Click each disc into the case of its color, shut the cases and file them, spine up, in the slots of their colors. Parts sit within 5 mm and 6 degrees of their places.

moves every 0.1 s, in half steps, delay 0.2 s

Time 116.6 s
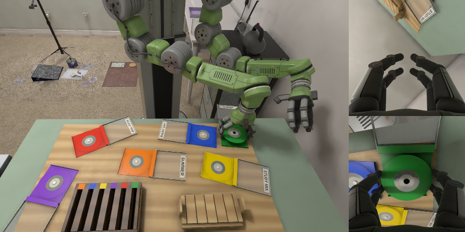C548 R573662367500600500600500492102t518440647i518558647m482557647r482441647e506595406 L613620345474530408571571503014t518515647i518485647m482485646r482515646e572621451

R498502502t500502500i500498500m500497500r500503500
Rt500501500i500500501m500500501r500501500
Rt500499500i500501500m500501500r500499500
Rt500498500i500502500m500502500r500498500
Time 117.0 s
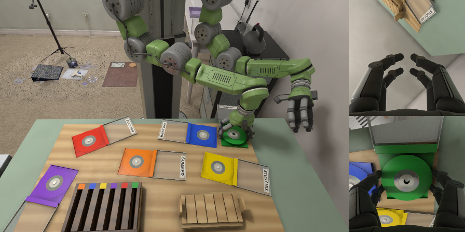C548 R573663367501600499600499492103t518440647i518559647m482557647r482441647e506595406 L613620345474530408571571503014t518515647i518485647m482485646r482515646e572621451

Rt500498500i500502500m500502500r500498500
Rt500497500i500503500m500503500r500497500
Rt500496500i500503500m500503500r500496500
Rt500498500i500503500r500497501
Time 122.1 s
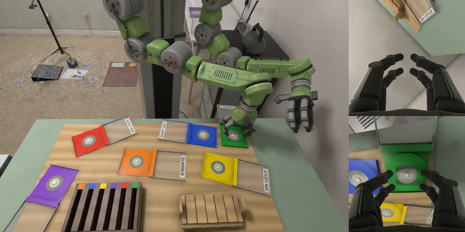C548 R573657367500600500600500492058t518463646i518537647m482538647r482463647e506594406 L613620345474530408571571503014t518515647i518485647m482485646r482515646e572620451

hold
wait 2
R498494502 L498494502
R498484502e502486498 L498484502e502494498
R498476502e502480498 L496476502e502486498
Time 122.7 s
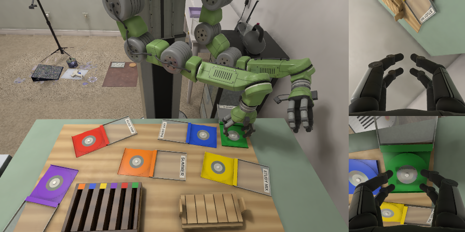C548 R573658367500600500600500492058t518463646i518537647m482538647r482463647e506594406 L613620345474530408570571503014t518515647i518485647m482485646r482515646e572620451

R498476502e502480498 L496476500e502482498
Re502486498 Le500484500
hold
R498500500
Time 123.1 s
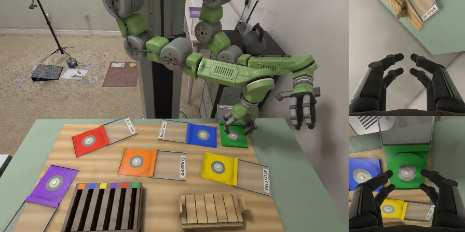C548 R573653367500600500600500492058t518463646i518537647m482538647r482463647e506590406 L613615345474530408571571503014t518515647i518485647m482485646r482515646e572617451

L498500502
hold
B500500499
B499500491
B498500478
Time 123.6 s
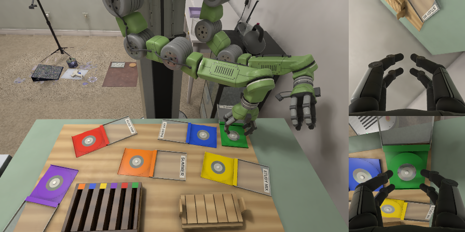C548 R573654367500600500600500492058t518463646i518537647m482538647r482463647e506590406 L613616345474530408571571503014t518515647i518485647m482485646r482515646e572617451

B496500463
B495500450
B494501440
B494501432
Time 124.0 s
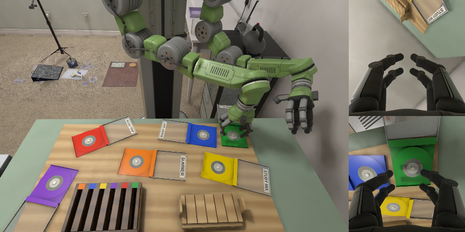C548 R564654362500600500599500485058t518463646i518537647m482538647r482463647e499590406 L602616337467530411570571498014t518515647i518485647m482485646r482515646e569617445

B493501428
B493500427
B493500428
B494500433
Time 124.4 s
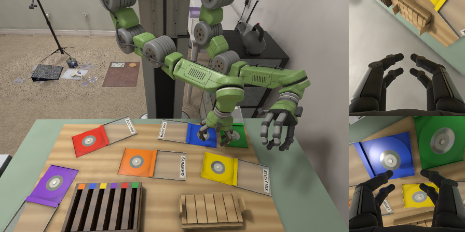C548 R540654353500600500594500465058t518463646i518537647m482538647r482463647e484590410 L572616321449530419569571483014t518515647i518485647m482485646r482515646e561617432

B494500441
B495500453
B496501466
B498501480
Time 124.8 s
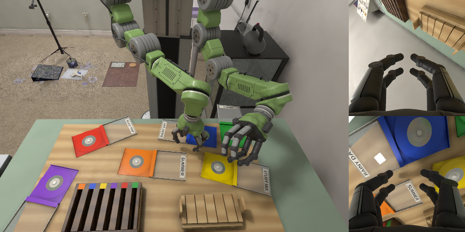C548 R516654349500600500585500448058t518463646i518537647m482538647r482463647e473590415 L541616311435530430564571471014t518515647i518485647m482485646r482515646e553617423

hold
hold
hold
hold
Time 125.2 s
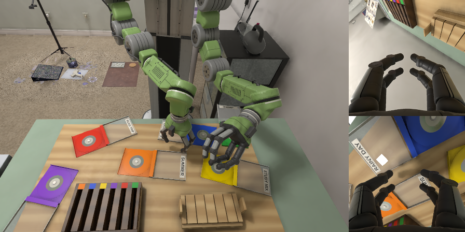C548 R510654349500600500582500443058t518463646i518537647m482538647r482463647e471590416 L533616310432530434563571467014t518515647i518485647m482485646r482515646e551617422

hold
hold
hold
hold
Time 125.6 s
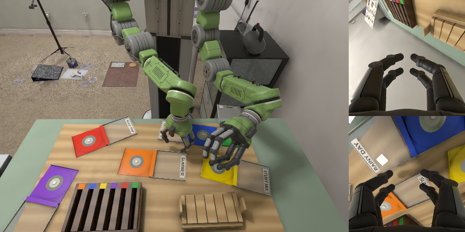C548 R510654349500600500582500443058t518463646i518537647m482538647r482463647e471590416 L533616310432530434563571467014t518515647i518485647m482485646r482515646e551617422

R478486514500508500500t500495500i500504500m500504500r500495500 L508494503514496499500t500504499i500496499m500496500r500504500
R457474528500514498500t500490500i500510500m500510500r500490500 L520492504528490497500t500510499i500490499m500491500r500510500
R437478542500518498500t500485500i500515500m500515500r500485500 L536496506537486496500t500514500i500485500m500486500r500514500
R427486549502520498500t500483500i500517500m500517500r500483500 L547508509541484494500t500517500i500483500m500483500r500517500
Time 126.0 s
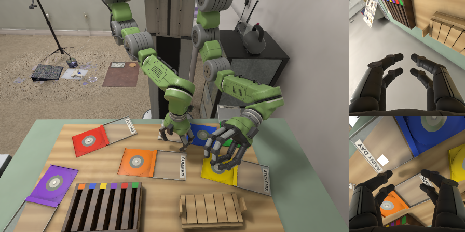C548 R506651352501600500580499439067t518458647i518541647m482541647r482459647e467590420 L535615310434537435564573477021t518519646i518482646m482481646r482518646e552615421

R423494550502520498500t500483500i500518500m500518500r500482500e452522554 L556520508543482494500t500517500i500482500m500482500r500518500
R421500550504518498500t500483500i500518500m500518500r500482500e455534552 L560526506543480494500t500517500i500482500m500481500r500519500
R423504550504518500500t500487500i500514500m500514500r500486500e459540552 L562530506541480492500t500517500i500481500m500481500r500519500
R423504550502518500500m500508499r500492499 L564530506539478490500t500517500i500481500m500481500r500519500
